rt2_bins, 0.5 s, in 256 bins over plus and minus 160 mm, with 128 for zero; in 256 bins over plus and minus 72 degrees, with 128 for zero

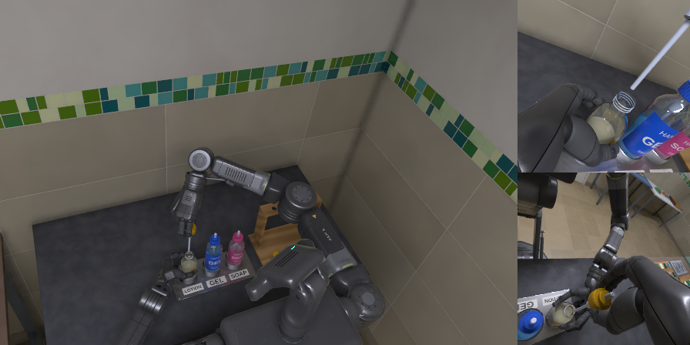R 449 89 279, -1 0 -100, -75 66 1, 26, tips 14 25 124, 23 67 125, 7 66 125, -10 43 56, -22 42 51. L 448 85 72, 16 -88 -45, -98 -18 0, 47, tips 15 -15 124, 24 -76 125, 6 -79 125, -10 -42 56, -22 -41 51. Base. Camera -320 355 1382, 60 -36 -71, -39 -91 13

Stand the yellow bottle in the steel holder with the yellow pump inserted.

0 128 127 71 126 130 135 226 128 128 128 128 128 128 128 128 128 128 128 128 128 128 128 128 128 128 128 128 128 170 128 128 128 128 128 128 128 128 128 128 128 128 128 128 128 128 128 128
